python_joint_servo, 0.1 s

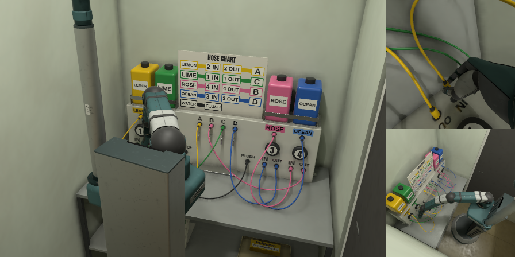R joints -38 81 54 22 -82, 620 403 73, 55 -32 -77, -23 82 -52, 2, tips 15 34 124, 17 58 126, 7 45 63. Torso joints 820. Base. Camera -816 -519 1072, 80 39 -45, 45 -89 1
arm.servo_j([-0.669, 1.407, 0.949, 0.392, -1.436])
arm.gripper.move(0.002)
arm.move_thumb(0.015, 0.034, 0.124)
arm.move_index(0.017, 0.058, 0.126)
arm.move_middle(0.007, 0.045, 0.063)
torso.move(0.820)
base.move(0.000, 0.000, 0.000)

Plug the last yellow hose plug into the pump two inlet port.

arm.servo_j([-0.666, 1.413, 0.930, 0.406, -1.435])
arm.gripper.move(0.000)
arm.move_thumb(0.019, 0.059, 0.114)
arm.move_index(0.020, 0.033, 0.114)
arm.move_middle(0.006, 0.045, 0.063)
base.move(0.000, 0.000, -0.001)
